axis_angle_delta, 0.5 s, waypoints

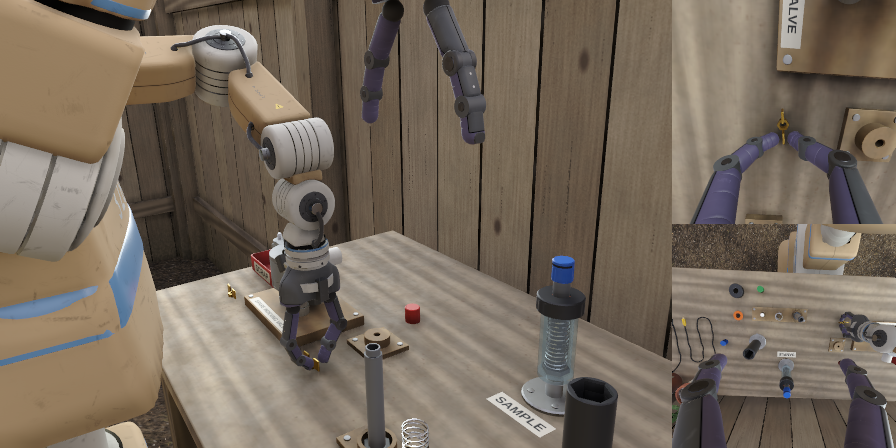R 343 -178 1215, 0 0 -100, 0 100 0, 126, tips 0 -74 146, 0 74 147. L 345 72 843, 0 0 -100, 99 11 0, 9, tips 0 12 146, 0 -13 147. Base. Camera 37 -594 1296, 44 83 -33, 87 -49 -6

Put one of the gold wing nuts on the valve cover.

right position: 0.0 0.0 0.0
left position: 0.0 0.0 -0.6; rotation: -0.06 1.00 0.06 0.4; gripper: 0.0; thumb: 0.0 -0.7 0.0; index: 0.0 0.9 -0.1
base: 0.0 0.0 0.0
